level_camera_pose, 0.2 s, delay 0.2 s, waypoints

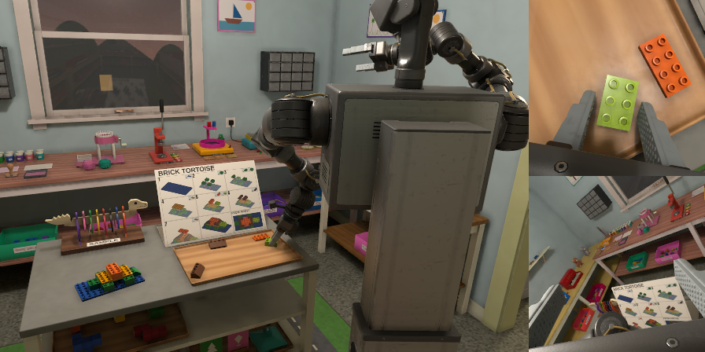R 296 43 1369, -82 16 54, 56 43 71, 110. L 52 712 1374, -47 88 10, 19 0 98, 44. Base. Camera 738, 1 31 95, 100 -2 0
R574511592418516554556543571110 L513678594453588510519500598044 B500500500

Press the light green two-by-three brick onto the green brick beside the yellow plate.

L513678594453588510519499598000
